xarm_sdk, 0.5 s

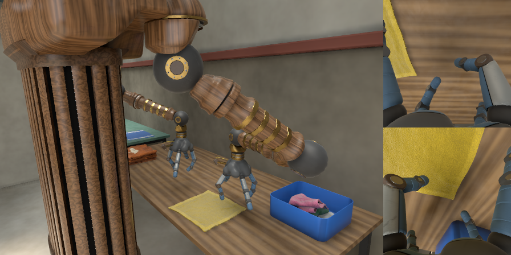R 528 -50 75, -3 1 -100, 89 -46 -3, 115, tips 0 -68 179, 144 0 159, 0 67 179, -145 0 158. L 487 312 119, -3 2 -100, -64 77 3, 53, tips 0 36 179, 146 0 157, 0 -36 179, -144 0 159. Base. Camera -314 -770 649, 62 76 -22, 77 -64 -4
right.set_servo_cartesian([527.7, -50.4, 75.5, -178.2, 0.0, 62.6])
right.set_gripper_position(501)
right.move_thumb(0.0, -68.2, 179.1)
right.move_index(144.0, -0.1, 159.4)
right.move_middle(-0.3, 66.5, 178.7)
right.move_ring(-145.4, 0.1, 157.8)
left.set_servo_cartesian([487.3, 311.7, 118.6, 178.3, -0.5, -140.4])
left.set_gripper_position(230)
left.move_thumb(0.0, 36.4, 178.7)
left.move_index(145.7, 0.2, 157.2)
left.move_middle(-0.1, -36.2, 178.7)
left.move_ring(-144.2, -0.1, 159.3)
base.move(0.0, 0.0, 0.0)

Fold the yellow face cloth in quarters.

right.set_servo_cartesian([533.6, -56.3, 67.1, -178.2, 0.0, 62.6])
right.set_gripper_position(390)
right.move_thumb(0.0, -59.7, 178.7)
right.move_index(145.6, -0.1, 157.6)
right.move_middle(-0.3, 57.7, 178.3)
right.move_ring(-145.5, 0.2, 157.0)
left.set_servo_cartesian([504.5, 262.2, 109.3, 178.0, -0.6, -131.6])
left.move_thumb(0.0, 35.8, 178.7)
left.move_index(145.5, 0.2, 157.5)
left.move_middle(-0.1, -36.3, 178.7)
left.move_ring(-146.5, -0.1, 157.1)
